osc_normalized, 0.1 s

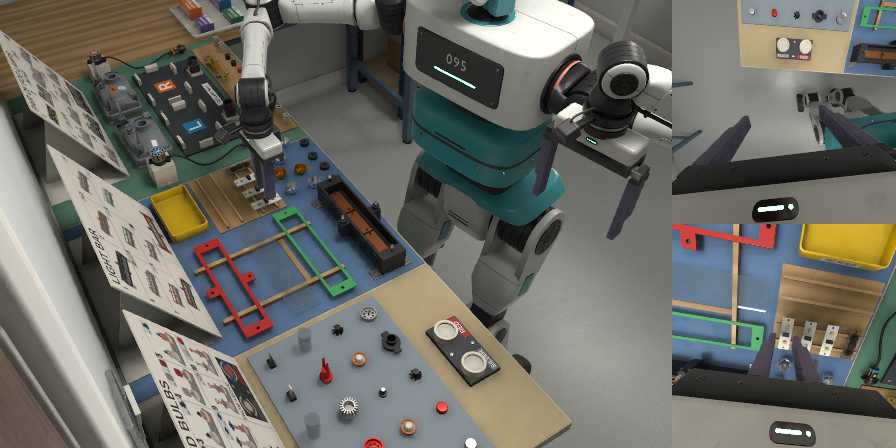R 414 -292 879, 0 1 -100, -19 -98 -1, 31. L 241 339 1143, 0 0 -100, 0 -100 0, 128. Base. Camera 1039 650 1908, -46 -52 -72, -73 68 -2

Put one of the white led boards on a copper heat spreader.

[0.001, -0.003, -0.004, 0.000, 0.000, 0.000, 0.52, 0.000, 0.000, 0.000, 0.000, 0.000, 0.000, -1.00, 0.000, 0.000, 0.000]
